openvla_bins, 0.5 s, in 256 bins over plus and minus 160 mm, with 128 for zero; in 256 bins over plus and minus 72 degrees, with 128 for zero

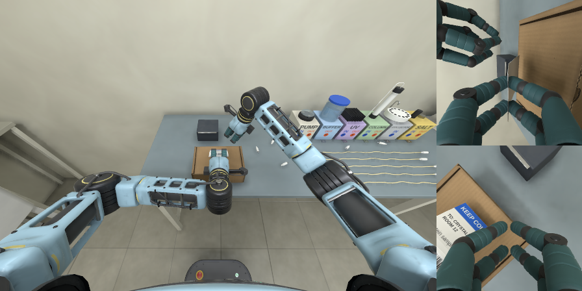R 64 -36 641, -23 48 85, 67 -56 50, 3, tips 19 -10 131, 19 9 131, -19 9 131, -19 -9 131. L 2 40 570, 0 -39 92, 1 92 39, 0, tips 19 4 129, 19 -6 130, -19 -6 130, -19 4 129. Base. Head 0 48. Camera 616, 0 -67 -74

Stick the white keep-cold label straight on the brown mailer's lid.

82 145 139 128 128 127 6 128 128 128 128 128 128 128 128 128 128 128 128 128 141 152 128 126 126 0 128 140 137 128 112 146 128 111 145 128 145 143 128 128 128 128 128
